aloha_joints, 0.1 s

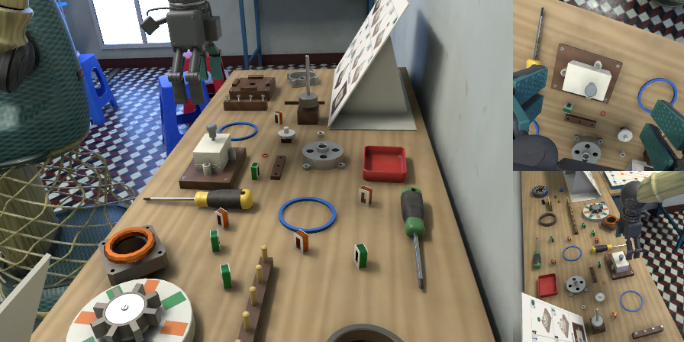R joints 154 -1 -47 109 24 -56 -37, 558 -579 160, -1 1 -100, 35 94 0, 112. Torso joints 412. Camera 562 -1341 423, 10 86 -51, 98 -16 -8
[2.683, -0.018, -0.814, 1.899, 0.412, -0.977, -0.645, 1.00, 0.412]

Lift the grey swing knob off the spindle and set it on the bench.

[2.665, 0.002, -0.807, 1.895, 0.415, -0.950, -0.648, 0.64, 0.412]
